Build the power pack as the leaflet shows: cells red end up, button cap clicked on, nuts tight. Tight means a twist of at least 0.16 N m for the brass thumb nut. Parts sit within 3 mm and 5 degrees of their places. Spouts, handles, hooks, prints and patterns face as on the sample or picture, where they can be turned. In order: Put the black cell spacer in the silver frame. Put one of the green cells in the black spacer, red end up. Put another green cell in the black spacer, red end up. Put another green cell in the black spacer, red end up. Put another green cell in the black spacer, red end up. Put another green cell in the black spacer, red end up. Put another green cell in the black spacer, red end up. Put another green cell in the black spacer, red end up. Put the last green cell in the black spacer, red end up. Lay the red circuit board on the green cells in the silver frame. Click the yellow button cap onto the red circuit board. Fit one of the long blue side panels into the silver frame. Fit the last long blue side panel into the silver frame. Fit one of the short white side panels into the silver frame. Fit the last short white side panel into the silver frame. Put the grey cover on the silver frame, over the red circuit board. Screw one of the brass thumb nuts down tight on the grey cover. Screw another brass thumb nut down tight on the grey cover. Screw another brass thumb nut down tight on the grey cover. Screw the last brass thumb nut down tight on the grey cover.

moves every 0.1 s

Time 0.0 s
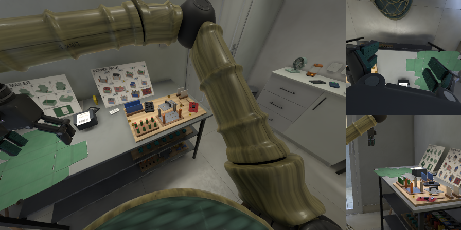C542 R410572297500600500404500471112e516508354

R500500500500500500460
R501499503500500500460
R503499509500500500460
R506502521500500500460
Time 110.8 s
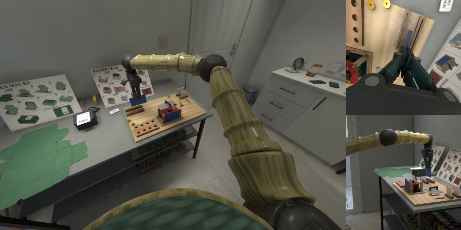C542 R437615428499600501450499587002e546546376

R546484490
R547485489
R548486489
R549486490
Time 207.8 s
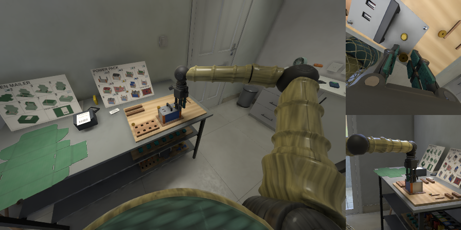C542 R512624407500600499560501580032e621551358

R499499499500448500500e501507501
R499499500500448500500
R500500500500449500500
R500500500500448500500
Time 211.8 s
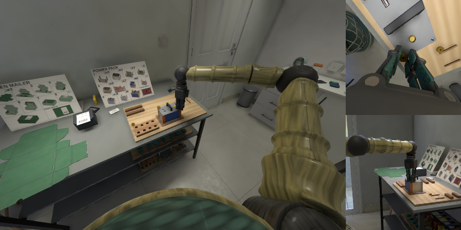C542 R512624407499600499542501591020e621551358

R499500500500555500500e499497500
R499500500500555500500
R499500500500553500500
R499500500500549500500
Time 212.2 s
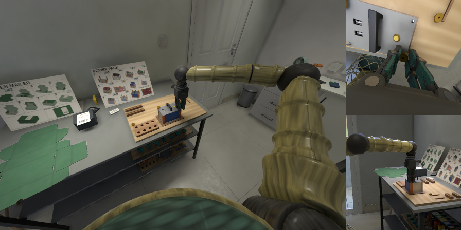C542 R512624407499600499593501536020e621549357

R499500500500533500500e500499500
hold
hold
R499499500500501500500
hold
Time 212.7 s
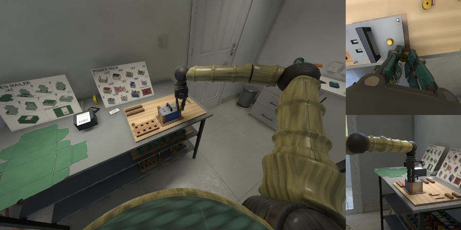C542 R512624407499600499600501508019e621549357

hold
R499499500500520500500
R499499500500536500500
R499500500500527500500
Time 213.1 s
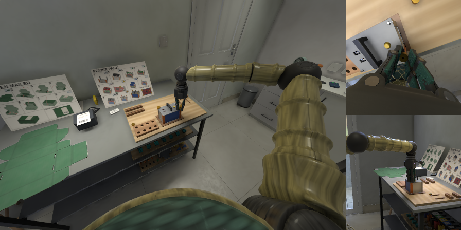C542 R512624407499600499598501479020e620548357

R499499500500513500500
hold
hold
R499499500501500500516
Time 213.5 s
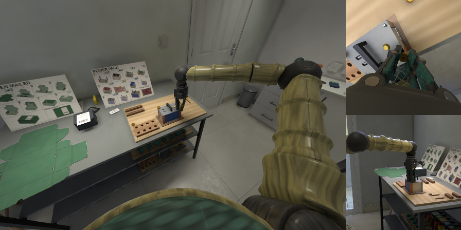C542 R512624407499600499596500473020e620547357

hold
hold
hold
R500500500500496500500
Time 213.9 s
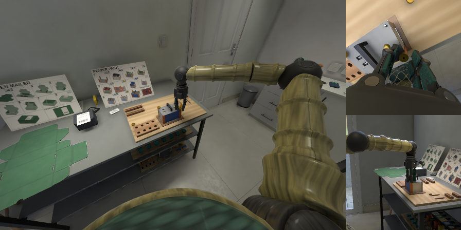C542 R512624407499600500596501473036e620547357

R500500499500478500500
R500500499500459500500e501508501
R500500499500450500500
R500500500500449500500
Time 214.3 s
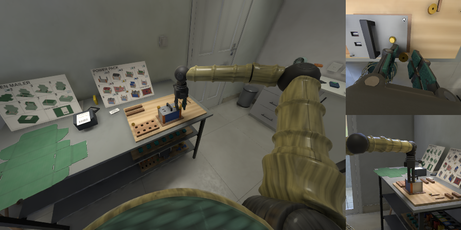C542 R512624406499600499595501532036e621549357

R499499500500449500500
R499500500500448500500e501507501
R499500500500448500500
R500500500500448500500
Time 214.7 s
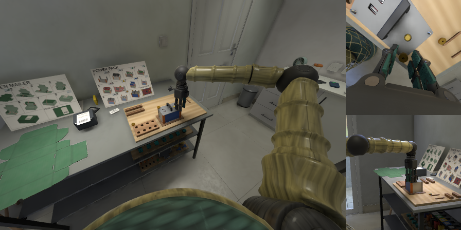C543 R512624407499600499546501589036e621551358

R500499499500448500500e500504501
R500500499500452500500
R500500500500470500500
R499500500500489500500
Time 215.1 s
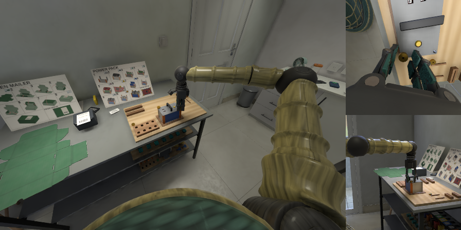C542 R512624407499600499492501600036e621553358

hold
hold
R500495499
R499490499500500500500
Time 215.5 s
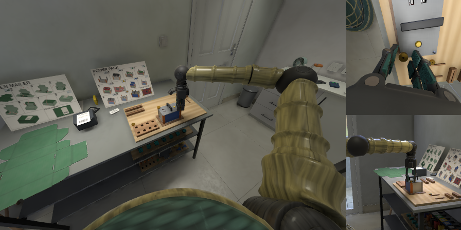C543 R512623406499600499491501600036e621552358

R494481499500497500500
R488475498500493500500e493493503
R481478496500488500500
R475486494500484500500
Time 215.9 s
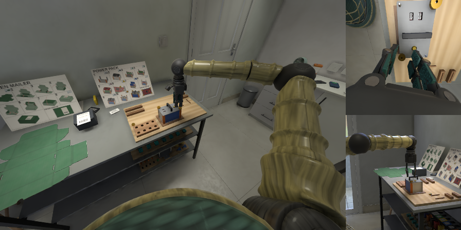C542 R506614405499600499478501598036e618550359

R471492494500481500500
R470496494500481500500
R470499493500481500500
R471501494500481500500
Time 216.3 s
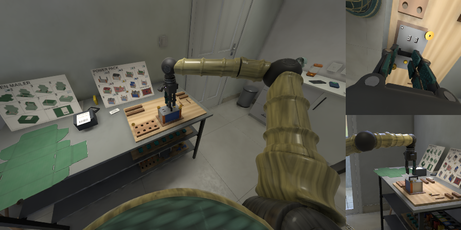C542 R494613403500600499451501587036e609547364

R471503494500481500500e478503511
R470504494500481500500e478505511
R470505493501481500500
R471506494501481500500
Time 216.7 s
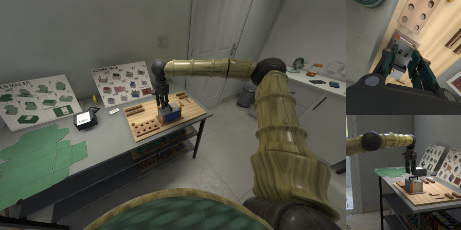C542 R481615400500600500428500570036e598548368

R471507494500481500500
R470508494500481501500
R470508494500482501500
R471508494500482500500
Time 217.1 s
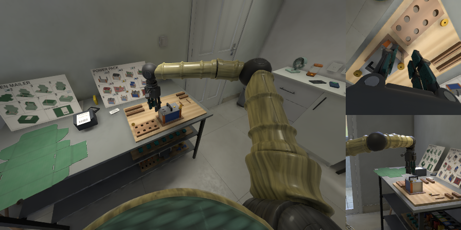C542 R469618397500600499412500547036e587549372

R471509494500481500500
R471511493500481500500e475510508
R471511493500481500500
R471511494501481500500
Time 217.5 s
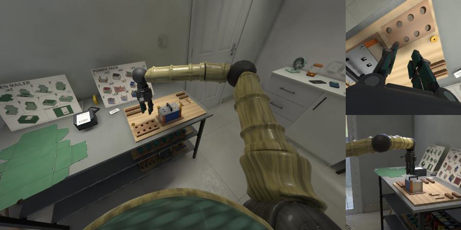C542 R456623395500600499402500520036e575553376

R470512494501481501500
R471512494500481501500
R471513494500481500500
R471514494500482500500
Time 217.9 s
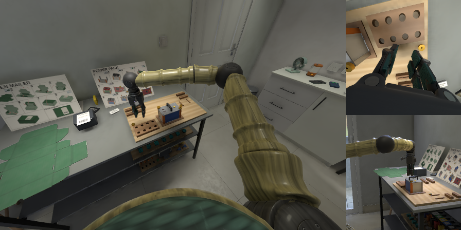C542 R444628392500600500400500492036e563556378

R471516493500482500500
R472516494500482501500
R475517495501483501500
R479517496501486500500e479515502
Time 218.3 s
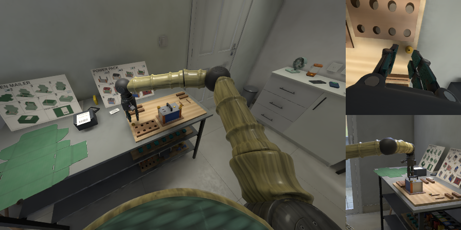C542 R433636390500600500406500466036e552560379

R487513497500492500500e488511501
R493509498500496500500e495505500
R498504499
hold
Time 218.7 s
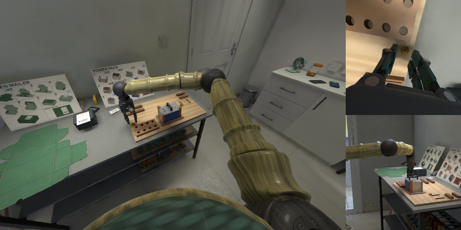C542 R430638389500600500408500461036e548563379

hold
R500506500500498501500
R500511500500497501500
R500514500500498500500
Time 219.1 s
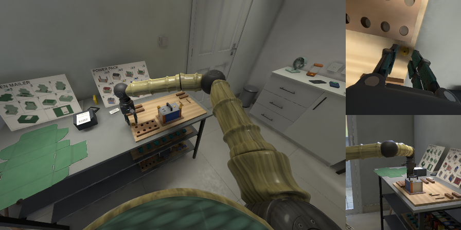C542 R430642389499600500409499459036e548564379

R500513500
R500509500
hold
hold
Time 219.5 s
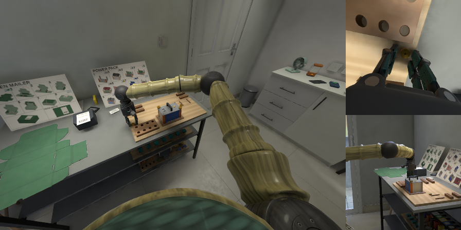C542 R430645389500600500409500458036e548566379

R499499499500500500464
hold
hold
hold
hold
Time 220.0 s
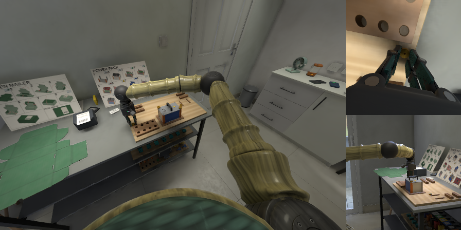C542 R430645389500600500409500458022e548566379

hold
R500495500
R502489500500499500500
R508483500500496500500
R517479500500493500500
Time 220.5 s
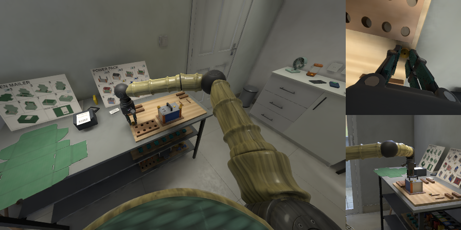C542 R431641389500600500410500456022e550564379

R529475502500489500500
R538474502499485500500
R541475502499483500500e543491496
R542477502500482499500e542494495
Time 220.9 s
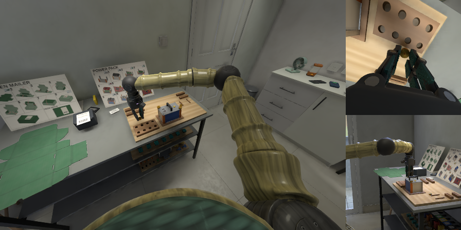C542 R446630390499600500421499439022e565559378

R542480502500482499500
R542481502499482499500
R543482502499482499500
R542483502500482500500
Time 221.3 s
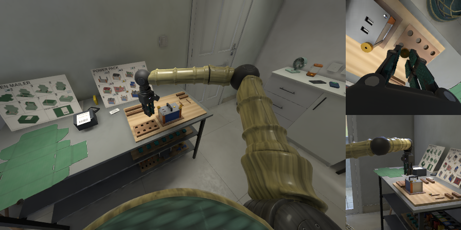C542 R464622391499600500440499420022e583556375

R541487502500483500500
R537490502500485499500
R528497501500488499500e524504492
R518503501500492499500
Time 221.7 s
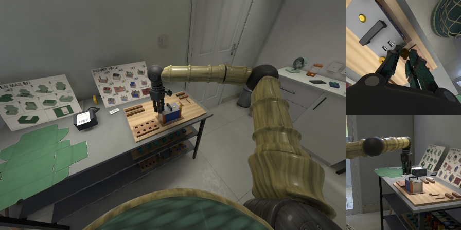C542 R479618392499600500460500408022e598556370

R509506500
R502505500500499500500
hold
R499502500
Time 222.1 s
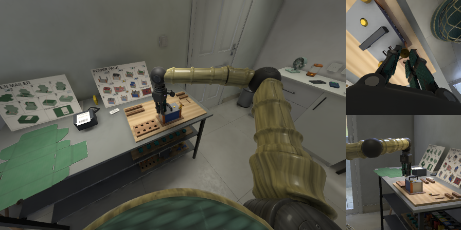C542 R482620392499600500463499407022e600557370

R500501500
hold
hold
hold
R499501500
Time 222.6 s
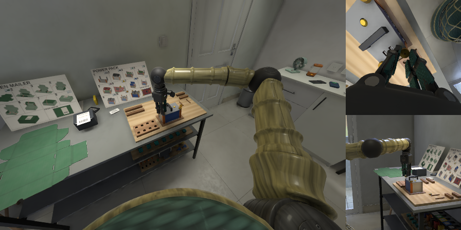C542 R482621392499600500463499407022e600558370

R500503500
R500504500
R500503499
R499502499
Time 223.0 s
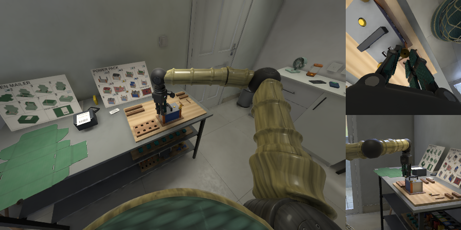C542 R482622392499600500463499407022e600558370

R500503500
R500502500
R500502500
hold
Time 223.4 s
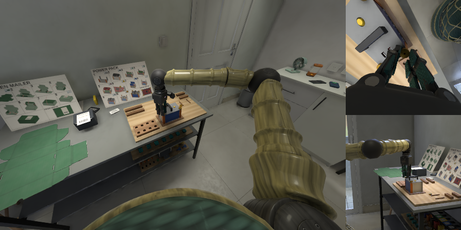C542 R482623392499600500463499407022e600559370

R500501500
R500500500
hold
hold
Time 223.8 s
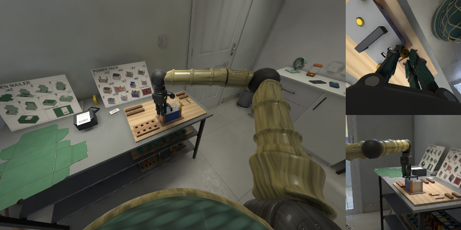C542 R482623392499600500463499407022e600559370

R500500500500500500511
hold
hold
hold
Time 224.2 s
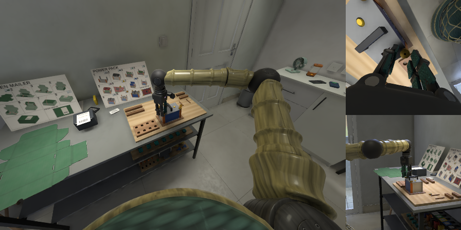C542 R482623392499600500463499407033e600559370

hold
R503500498
R508500496500500500467
R507500496
R503499498
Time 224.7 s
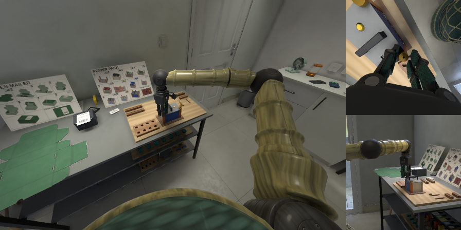C542 R484623391499600500463499407022e602559369

hold
hold
hold
R500500500500522500500
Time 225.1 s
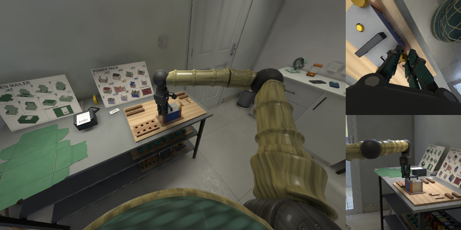C542 R484623391499600500460499409019e602559369

R500500500500544500500e499498500
R500500500500552500500
R500500500500553500500
R500500500500553500500
